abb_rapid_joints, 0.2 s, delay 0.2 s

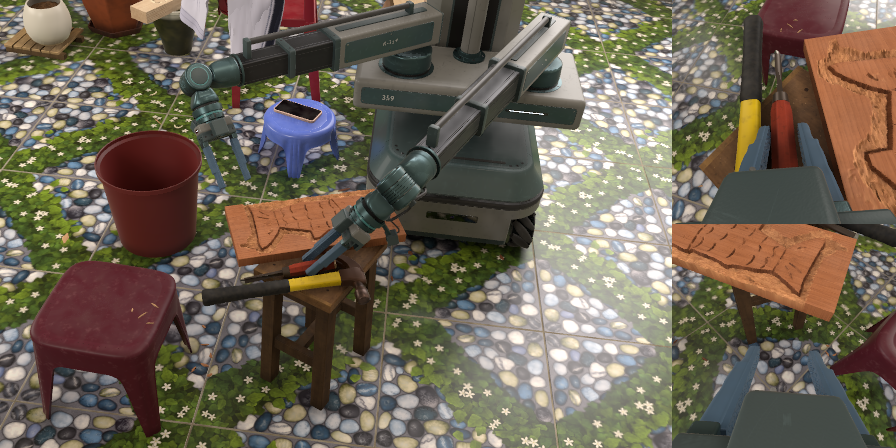R joints 52 99 102 45 -91 -92, 552 -533 377, 54 46 -71, 65 -76 0, 52. L joints -26 176 191 34 -61 -55, 794 -323 374, 23 -65 -72, -95 -32 0, 29. Torso joints 57. Camera 1897 -202 1424, -76 -5 -65, -11 99 5
T_ROB_R: MoveAbsJ [51.6,99.4,102.1,44.9,-91.5,-91.6], vmax, fine, tool0;
T_ROB_R: g_MoveTo 52.4;
T_ROB_L: MoveAbsJ [-26.0,175.9,191.5,34.2,-60.5,-54.5], vmax, fine, tool0;
T_ROB_L: g_MoveTo 29.0;
Set_torso [57.3];

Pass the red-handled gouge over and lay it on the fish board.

T_ROB_R: MoveAbsJ [51.7,99.3,102.0,45.1,-91.5,-91.6], vmax, fine, tool0;
T_ROB_L: MoveAbsJ [-26.0,175.6,191.1,34.3,-60.4,-54.6], vmax, fine, tool0;
Set_torso [52.8];
